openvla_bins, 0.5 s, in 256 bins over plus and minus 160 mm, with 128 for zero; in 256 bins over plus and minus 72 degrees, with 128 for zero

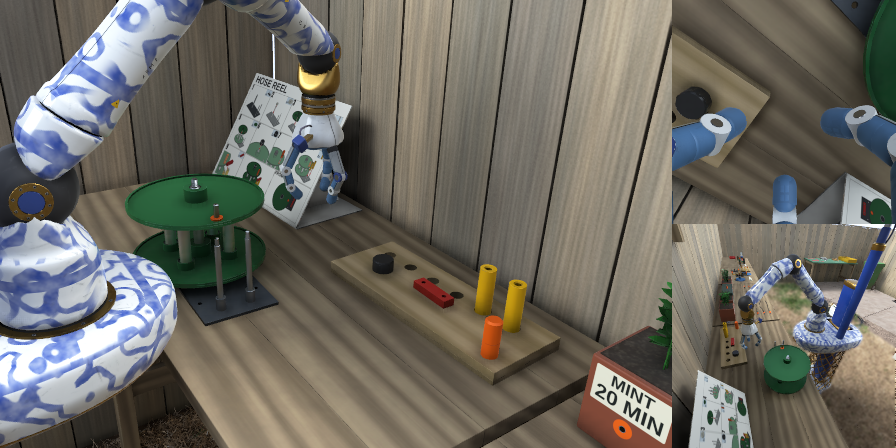R -34 -62 1159, -2 91 41, -67 -32 68, 57, tips 0 -37 147, 31 18 146, -31 19 147. Base. Camera 613, 2 -91 -42

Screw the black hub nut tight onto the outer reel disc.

170 146 131 128 95 113 101 128 128 128 128 128 128 128 128 128 128 128 128
